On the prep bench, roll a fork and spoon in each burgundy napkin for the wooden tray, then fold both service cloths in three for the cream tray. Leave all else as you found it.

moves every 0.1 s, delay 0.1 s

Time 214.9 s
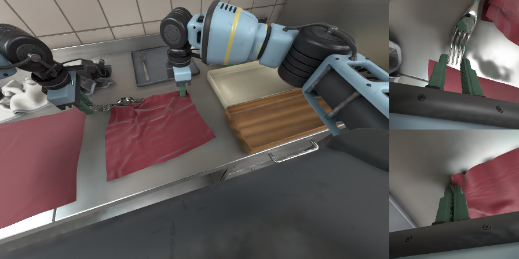C557 R492597352500600500519500402002e562543322 L413594331496599513530514406023e382527254 E483557

L497500498494500498500
L496500499496500499500
L496500499499500500500
L496500499502500501500
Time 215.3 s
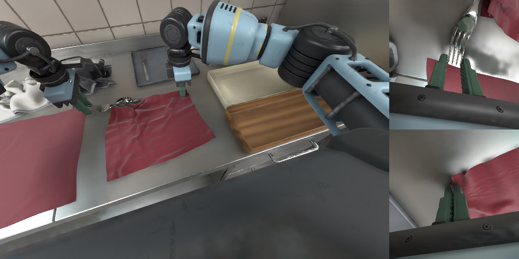C557 R492597352500600500519500402002e562543322 L412594330499600506530506405023e383528256 E483557

L496499499505500502500
L496499499507500502500
L495500499508500503500
L495500500507500503500
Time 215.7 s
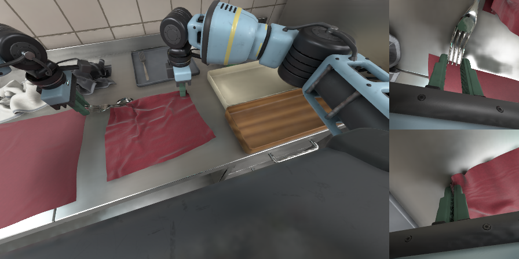C557 R492597352500600500519500402002e562543322 L410594330497599511530511405023e381528253 E483557

L496499500506500502500
L495500499504500501500
L495501498500500501500
L495501497497500500500
